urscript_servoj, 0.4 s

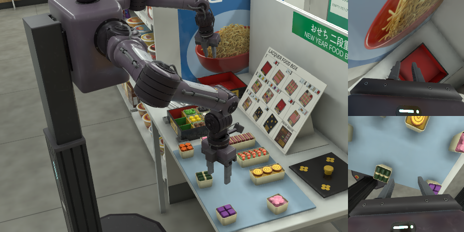R joints 80 101 -112 118 -60 -13 -89, 268 -436 94, 0 0 -100, 22 -97 0, 63. L joints 87 23 -102 45 -68 -9 -33, 696 279 175, 26 19 -95, 57 -82 -1, 30. Torso joints 782. Base. Camera -360 -1399 980, 39 78 -50, 88 -48 -6
servoj([1.3907, 1.7556, -1.9627, 2.0657, -1.0423, -0.2290, -1.5556]) # right
rq_move(109) # right
servoj([1.5115, 0.3943, -1.7759, 0.7786, -1.1942, -0.1614, -0.5699]) # left
rq_move(185) # left
set_torso([0.782])
set_base([0.000, 0.000, 0.0000])

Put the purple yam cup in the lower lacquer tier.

servoj([1.4595, 1.9126, -2.0228, 1.8899, -1.0313, -0.1310, -1.5987]) # right
servoj([1.5061, 0.3909, -1.7776, 0.7703, -1.1881, -0.1598, -0.5730]) # left
set_torso([0.785])
set_base([0.000, 0.000, 0.0002])
